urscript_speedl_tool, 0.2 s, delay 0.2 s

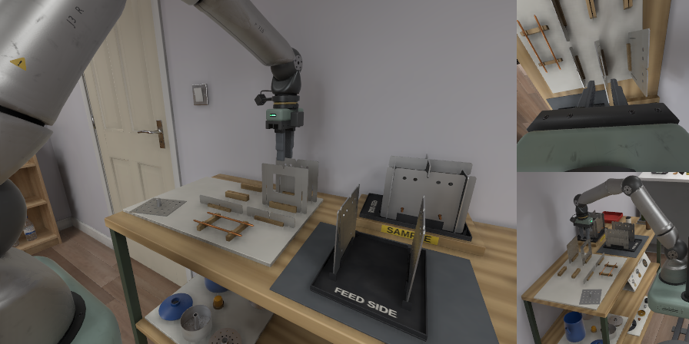R 69 137 614, 0 100 0, 62 0 79, 29. Base. Camera 304, -1 29 96, 100 2 0

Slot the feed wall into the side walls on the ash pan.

speedl(in_tool([0.000, 0.000, 0.000, 0.00, 0.00, -0.03]), a=5)
rq_move(188)
set_base([0.000, 0.000, 0.00])
